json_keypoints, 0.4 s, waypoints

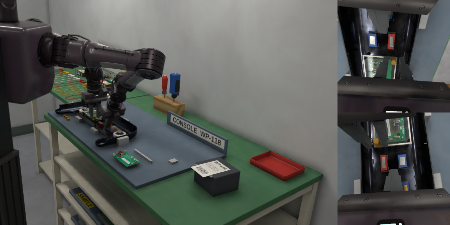R 375 -225 34, 31 41 -86, 81 -59 0, 0. L 393 -152 59, 0 0 -100, -81 59 0, 24. Base. Camera -1026 -920 664, 90 26 -34, 29 -96 4
{"right": {"points": [338.6, -274.8, 136.8, 367.3, -219.4, 33.8, 383.5, -231.2, 33.9]}, "left": {"points": [392.9, -152.0, 178.6, 375.7, -138.7, 58.6, 411.1, -164.6, 58.6]}, "base": [0.0, 0.0, 0.000]}

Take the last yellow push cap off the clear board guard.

{"right": {"points": [338.9, -274.4, 126.9, 366.4, -219.8, 23.2, 382.5, -231.7, 23.1]}, "left": {"points": [393.3, -151.7, 178.6, 385.6, -145.5, 58.6, 401.7, -157.3, 58.6]}}
